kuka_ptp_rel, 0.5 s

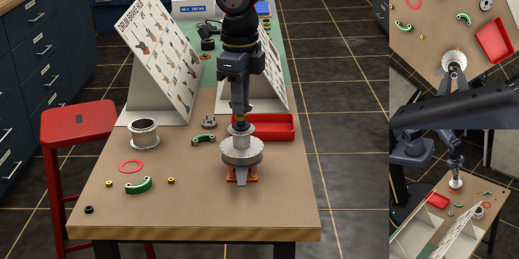R joints 35 33 84 0 63 4, 437 -268 153, 1 -1 -100, -64 -77 0, 17. Torso joints 518. Camera 682 545 573, -16 -86 -48, -97 22 -7

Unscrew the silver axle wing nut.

PTP_REL {A1 0.21, A2 -0.07, A3 0.07, A4 0.34, A5 0.10, A6 -64.96}
GRIP(0.0)
